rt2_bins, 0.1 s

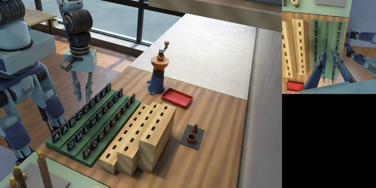R 417 -61 191, -1 0 -100, -94 -35 1, 22. Base. Camera 868 -623 714, -30 76 -58, 91 42 7

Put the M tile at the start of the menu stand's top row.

0 132 133 115 128 128 107 215 128 128 128
